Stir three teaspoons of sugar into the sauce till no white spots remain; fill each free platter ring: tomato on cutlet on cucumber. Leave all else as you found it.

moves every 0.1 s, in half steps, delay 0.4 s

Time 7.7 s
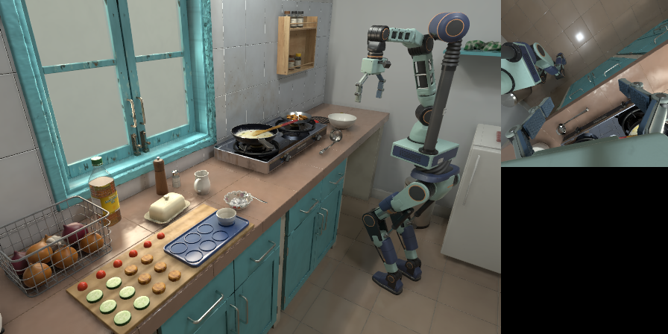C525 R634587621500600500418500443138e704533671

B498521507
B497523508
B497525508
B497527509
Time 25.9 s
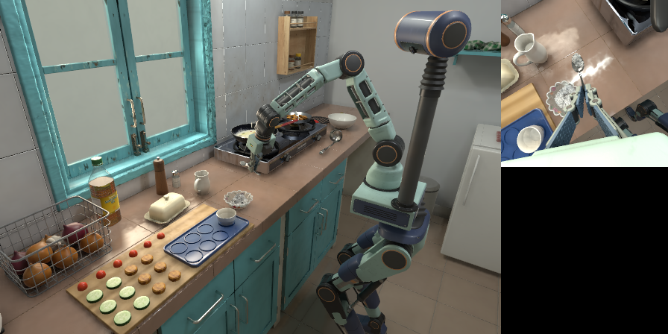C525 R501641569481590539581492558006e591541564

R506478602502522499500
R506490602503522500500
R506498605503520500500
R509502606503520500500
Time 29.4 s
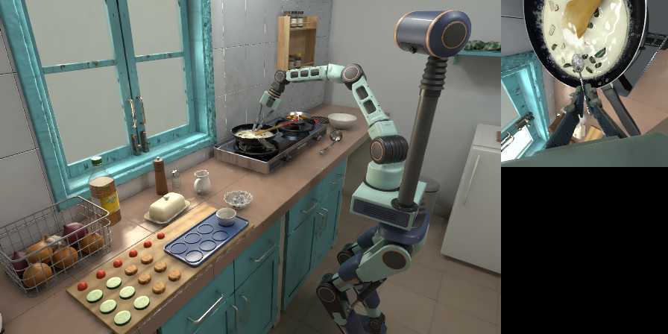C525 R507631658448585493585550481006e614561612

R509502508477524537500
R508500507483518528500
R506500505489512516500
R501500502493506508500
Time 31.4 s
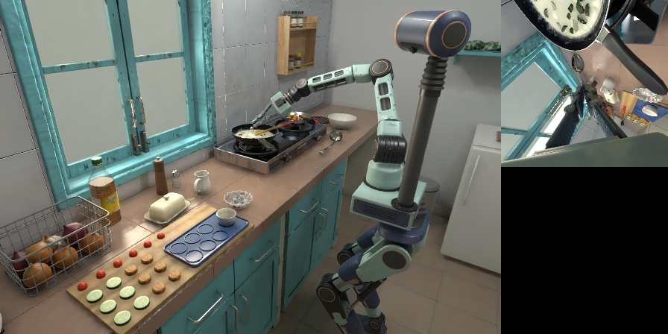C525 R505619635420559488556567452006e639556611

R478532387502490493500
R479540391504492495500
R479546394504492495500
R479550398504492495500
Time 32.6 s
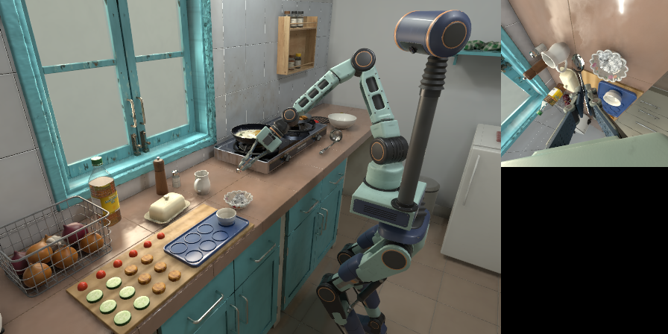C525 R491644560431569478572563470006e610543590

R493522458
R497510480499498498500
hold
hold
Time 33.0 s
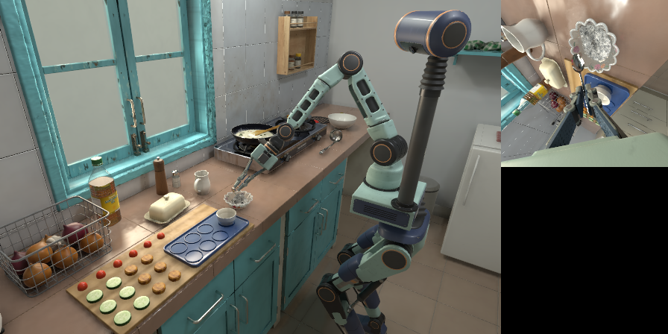C525 R487656540434571477575561476006e594544579

hold
hold
R500502500
R500516500
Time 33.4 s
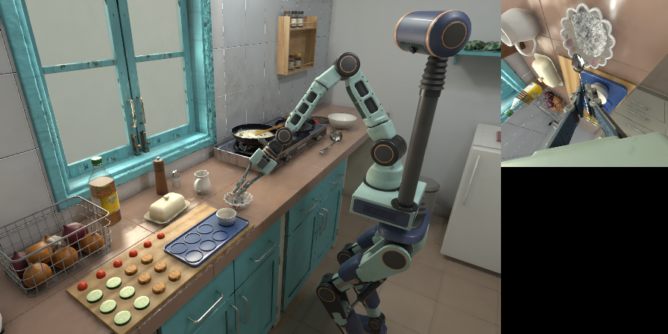C525 R486658536435572476576560476006e590545575

R501530502e482520516
R501540502e477526522
R502540503e475526521
R507534502e483522520
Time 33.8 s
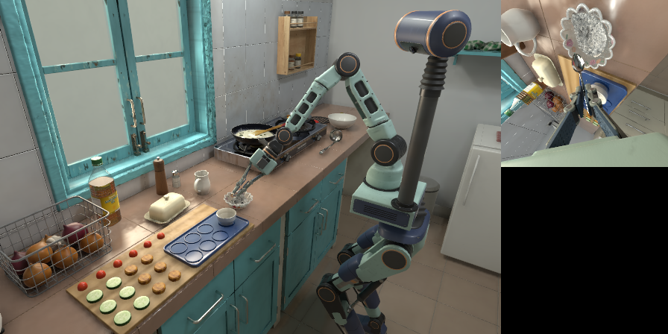C525 R486658536435572476576561476006e590545575

R514524505e494514519
R520512507
R525506504503498500500
R526504505506500501500
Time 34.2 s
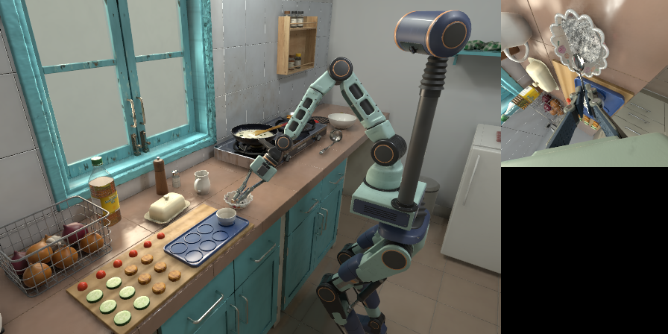C525 R487666536435572476576560476006e585550579

R526504508507500500500
R524504509
R523502511503498500500
R521500512506500501500
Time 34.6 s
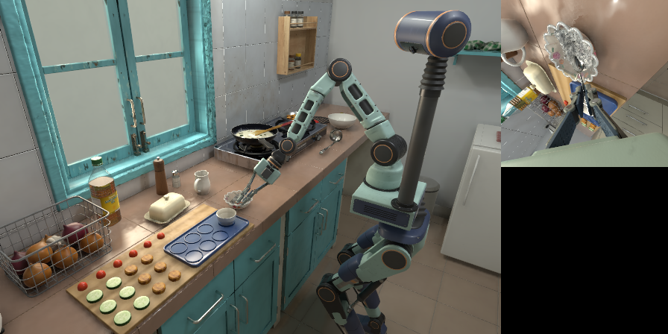C525 R491669538435572476576561477006e585551582

R518500511512498499500
R515502506517492492500
R509502506520488483500
R504500505519486476500
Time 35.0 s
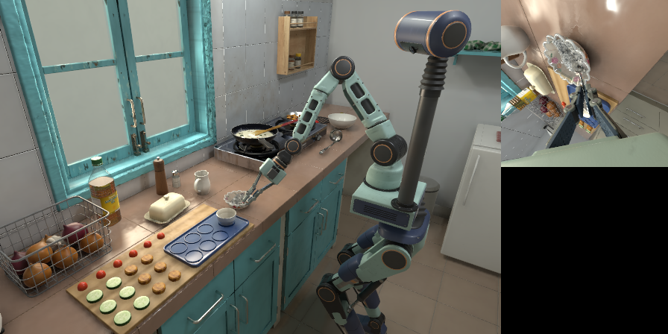C525 R497670540434572479575563480006e588549582

R500498503520484473500
R498498501520484473500
R497498500520484473500
R498500501520486473500
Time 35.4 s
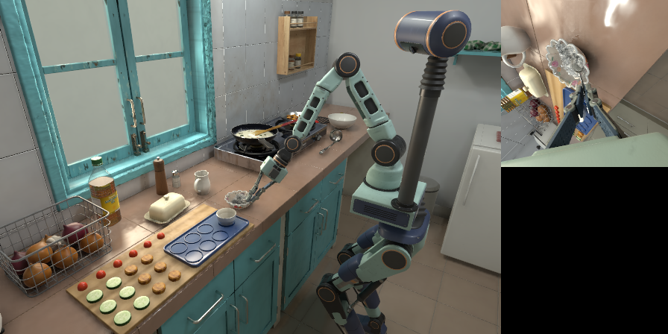C525 R499670542442580484581558493006e589544572

R497502502519486471500
R497502502519486471500
R497502502519486471500
R497502502517486470500
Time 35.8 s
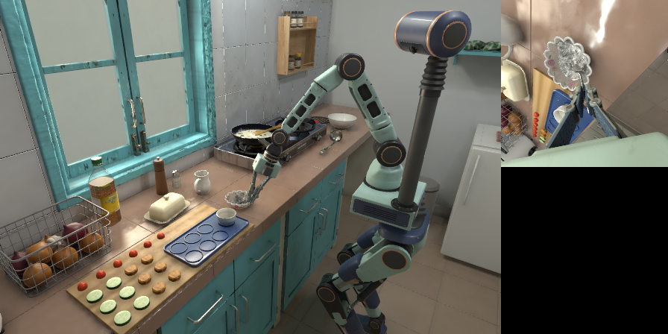C525 R499670542462592490591539511006e586541553

R497504502517488470500
R497504502517488470500
R496502501517488472500
R498502497522492483500
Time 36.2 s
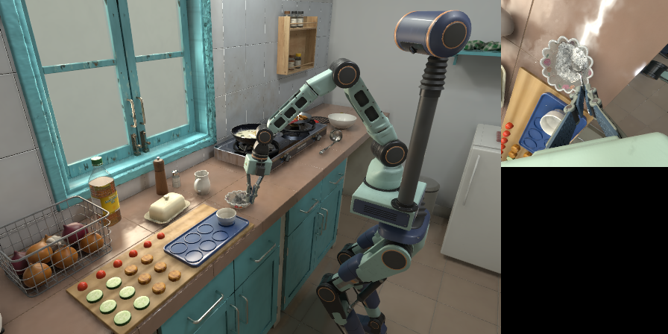C525 R498670542483599501595516525006e580546543

R500502493528496497500
R500498487532498509500
R499498488534500515500
R498498491528500514500
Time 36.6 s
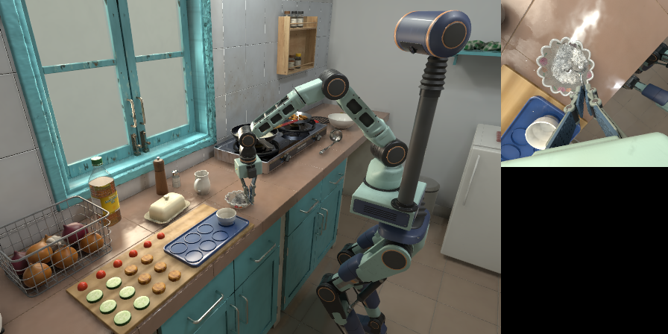C525 R497670543504599513594492534006e570554538

R498502494521500512500
hold
R502500499e505502486
R500498500500500500500e504500492
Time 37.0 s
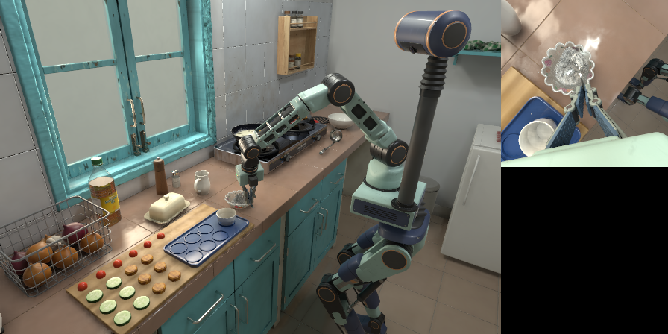C525 R497670540497592538594490532006e571556522

hold
R500500500
hold
hold
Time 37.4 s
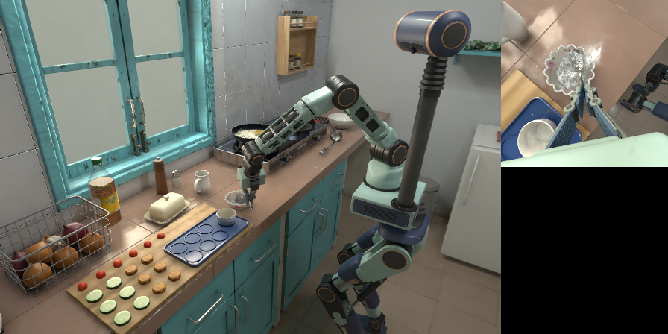C525 R497671540494590542594491532006e573557519

R499492506
R501484512
R503468525500502500500
R503454538
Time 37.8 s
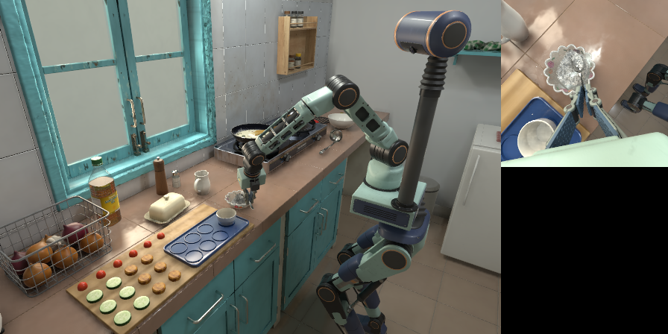C525 R497671540494590543594491532006e573557518

R504438549500504500500
R505426556502504499500
R505420561502504499500
R505420564503504500500
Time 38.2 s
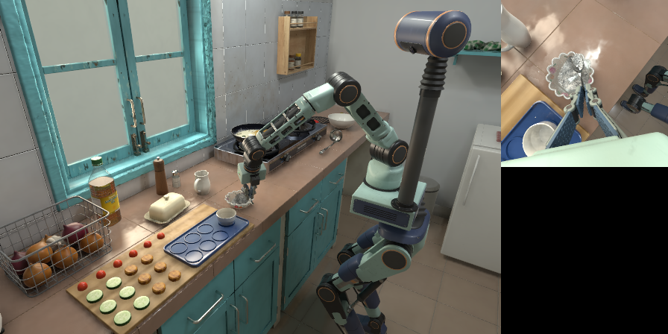C525 R497665544494590543595492531006e574555520

R505426571503504500500
R504432576502504499500
R505440584500504500500
R508450588501504502500
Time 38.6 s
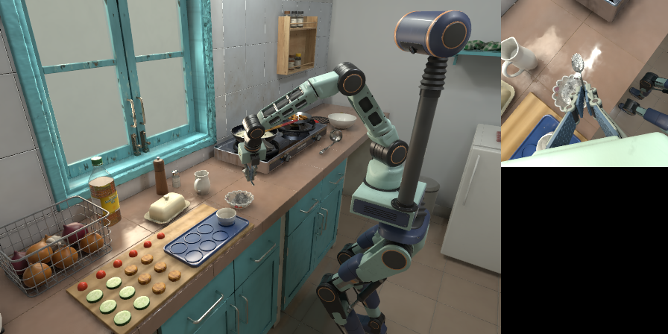C525 R498649556495590543595492529006e579548528

R509460593503506500500e506492525
R508470598e498498524
R507484600502504499500
R508492601503504500500
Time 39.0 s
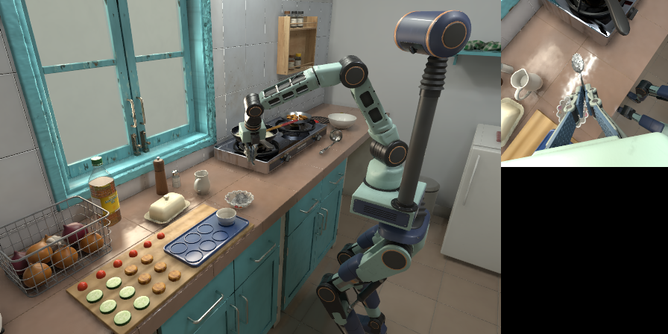C525 R499635574496590544596492526006e584543535

R507498604503504500500
R509500603501504502500
R509502603501506502500
R509502603
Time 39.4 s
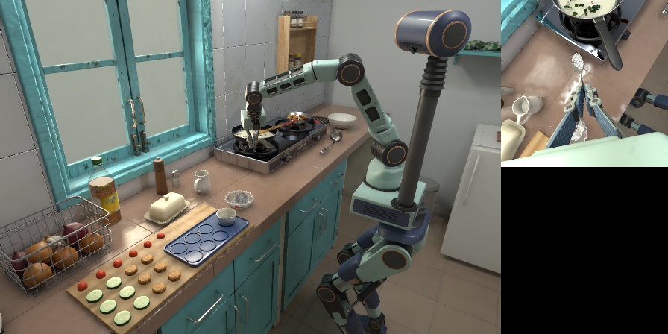C525 R501629595498589545597491522006e584542542

R508506601503504500500
R508506598
R508506591501502502500
R510508584e483522535
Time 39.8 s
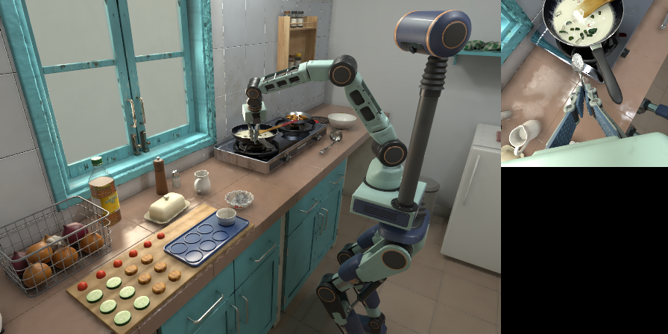C525 R503630621500589545598491518006e580546553

R509510573e485522531
R505510561503500500500e490518530
R503508545
R503506528
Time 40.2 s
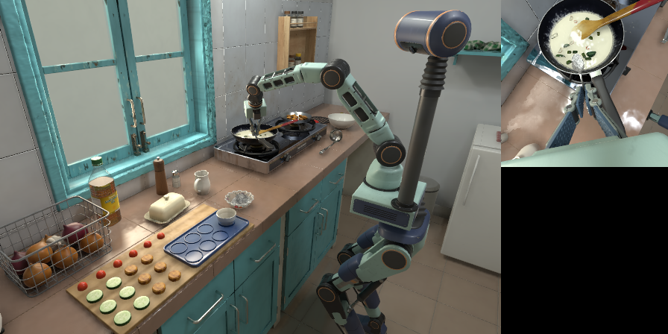C525 R504631639500589545598492516006e577549560

R501502512
hold
hold
hold
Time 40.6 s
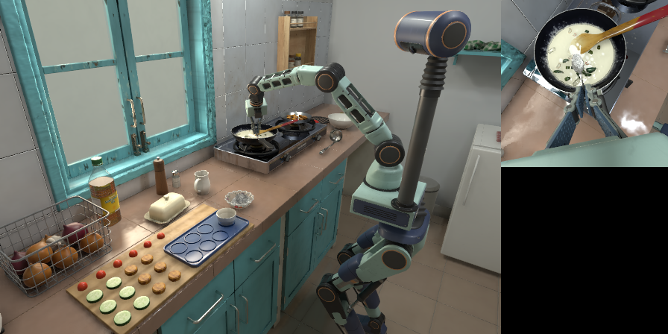C525 R505633651500589546598492516006e574553567

hold
R500498500494502505500
R501498502484502509500
R502496503472504516500
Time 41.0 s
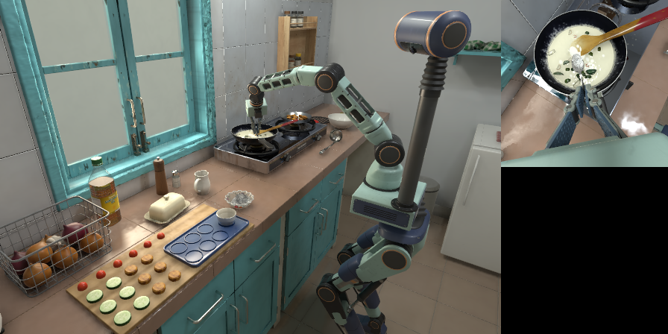C525 R505633652500589546598492516006e574554568

R502496506462506523500
R503496510456506528500
R504496512455506531500
R504496512459510533500
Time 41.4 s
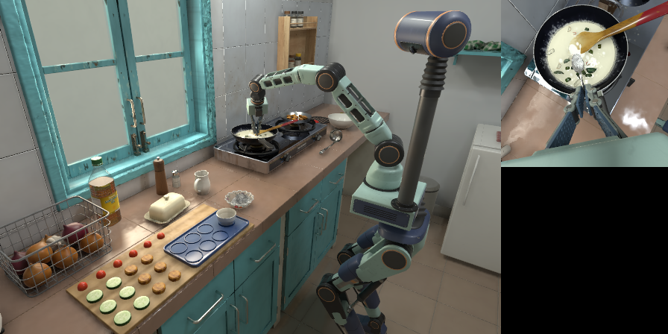C525 R506633652496592539599497515006e575553570

R503494510465516536500
R501494512469520538500
R503494510474524539500
R503496510474528539500
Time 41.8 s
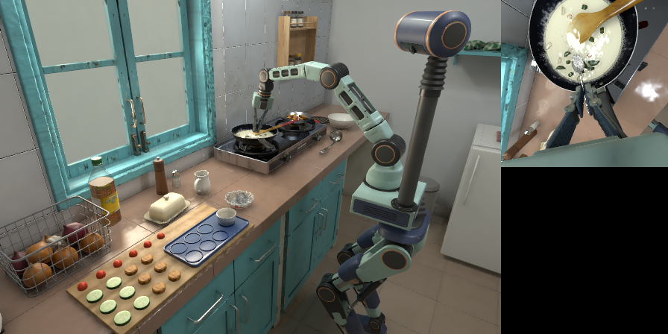C525 R506632655478597509597521507006e582555584

R506496511474528539500e546484515
R507498512476526538500
R508500511477526539500
R510500510476526538500
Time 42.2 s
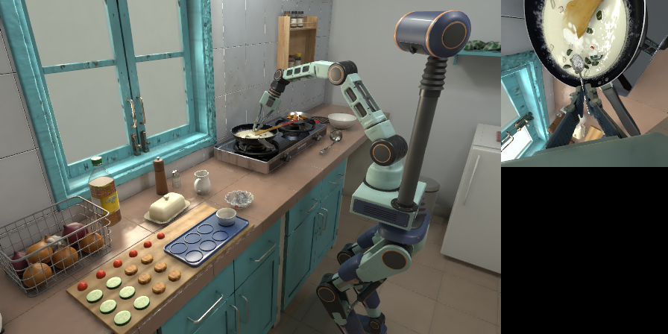C525 R507631657451587494587547484006e593553593

R510500510476524535500
R506500508483518528500
R505500506490512517500
R504500502495506506500
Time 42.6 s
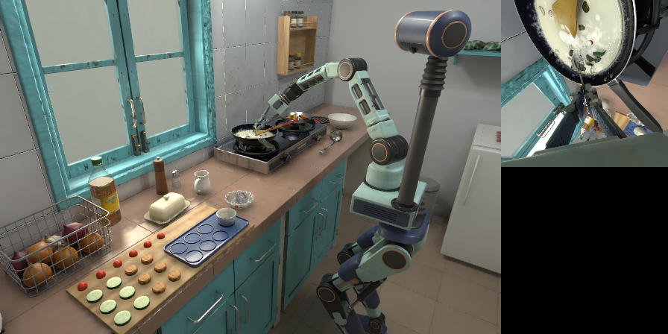C525 R508630659427568491564564458006e603550597

hold
R500500500500500500500
hold
hold
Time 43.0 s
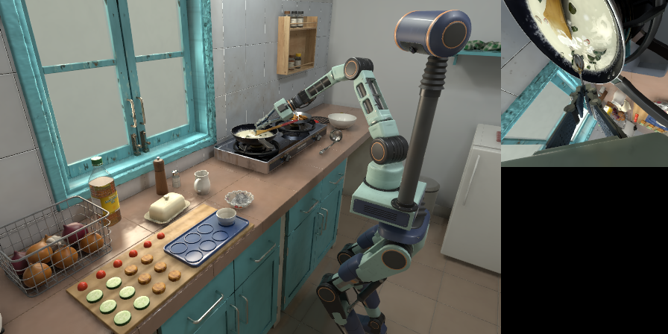C525 R510630661415553494547568443006e611551601

hold
R501486492500494500500
R503468480502486499500
R502450456505474496500
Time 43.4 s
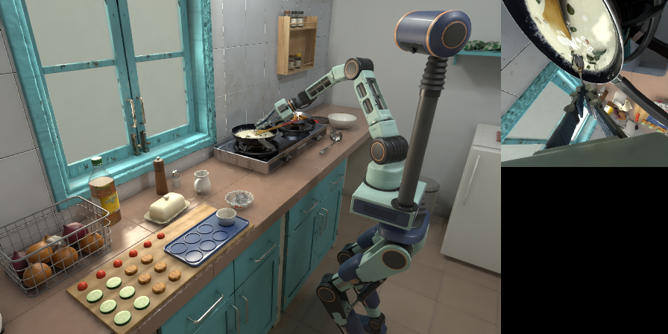C525 R510630661415553494546568443006e611551601

R502446429508464494500
R497462402508462494500
R495484382505462494500
R490500376505464494500
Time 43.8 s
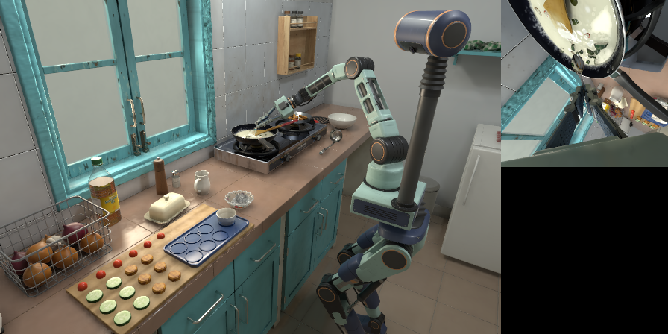C525 R510626658416553489551568447006e611550600

R491504377505464494500
R489512378505466494500
R490520383505468494500
R490526386505470496500
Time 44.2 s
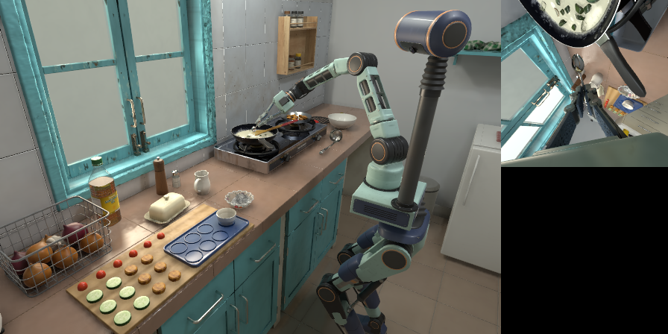C525 R510619636425558470566568467006e611545593

R489532394505472496500
R488540397505474496500
R489546401504478495500
R490550403504478495500
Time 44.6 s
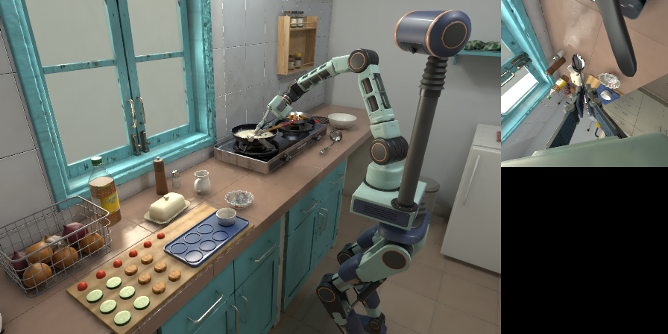C525 R508622609437563455574566488006e610541586

R488554404505478496500
R487556402505478496500
R488556404505478496500e472516509
R487554405505478496500
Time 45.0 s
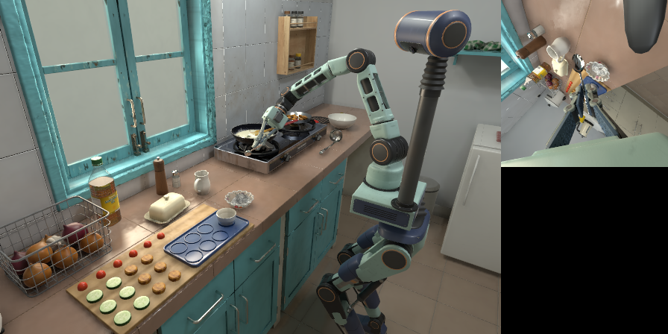C525 R506632587448567447577564504006e606540583

R486552408503480498500e464524512
R486552408503480498500e465530521
R490548416505482496500e467536529
R491536437503486498500e475532526
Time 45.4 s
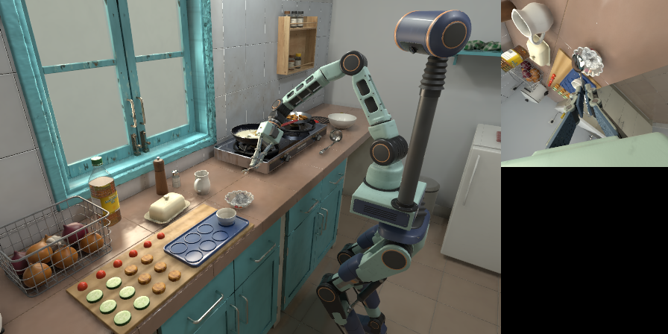C525 R503644565460570441577561520006e600543583

R494520462502492499500e484522519
R497508482500496500500
hold
R500500500
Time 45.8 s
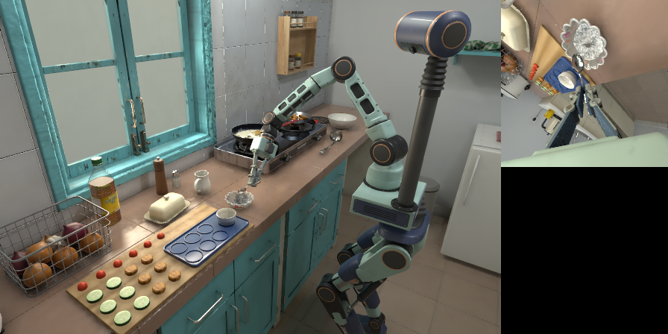C525 R500656545471573438574558534006e591551588

hold
hold
hold
R500516500e496512515
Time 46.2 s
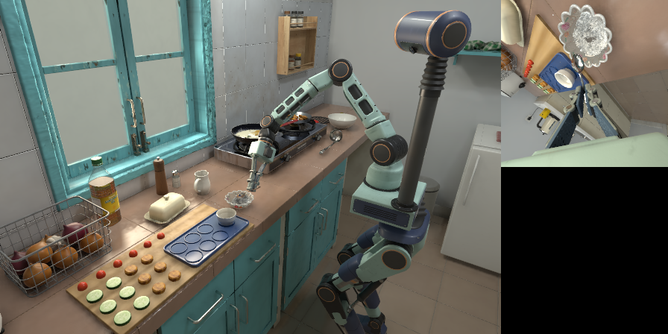C525 R500657543472573438573558535006e590553590

R501534502e493526530
R500542503e493534538
R501542504e492536536
R505534506e497528530
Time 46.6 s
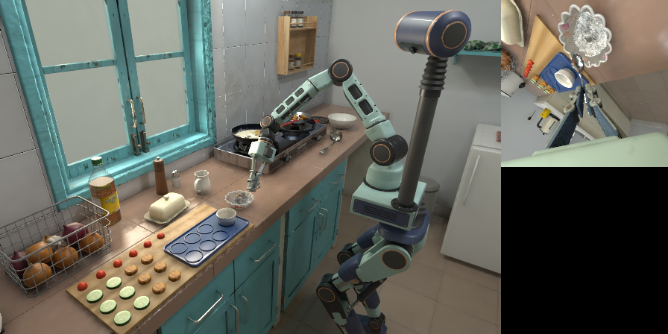C525 R500657543472573438573558535006e590553590

R508524511e503520525
R512514519502500503500e514512522
R514508522504498505500e521506522
R514506522503498508500e521506522
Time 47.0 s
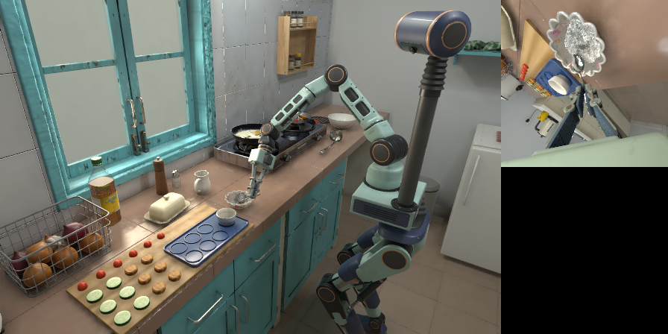C525 R500666543472573437573558535006e588559597

R511504524503498508500e522508523
R509504526504498505500e521508522
R505504526504498505500e517510520
R502504523507498510500e524510522
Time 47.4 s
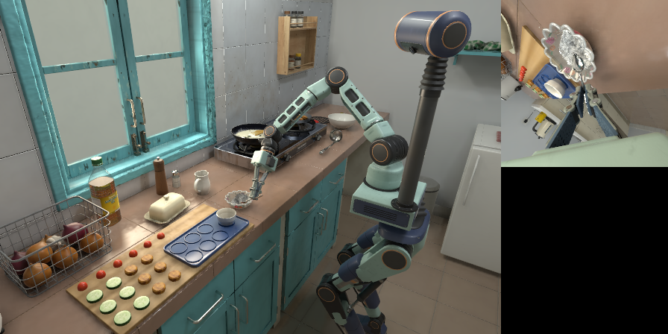C525 R503669547470573439571560537006e590563602

R504504519512496516500e528506521
R504502512521492512500e513488498
R500502507530488503500e493472470
R498502501534484495500
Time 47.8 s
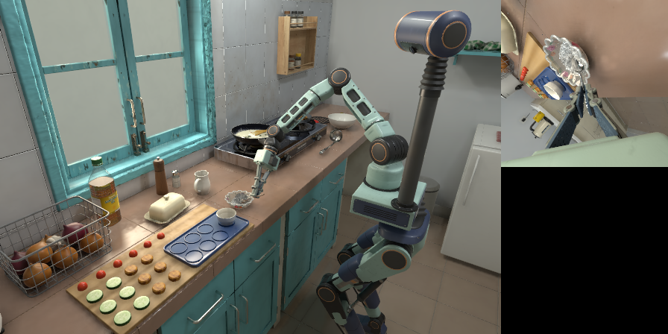C525 R504670553467573440567562540006e595564607

R498500501534484492500
R498500501534484492500
R497500502534486492500
R497500500534486489500
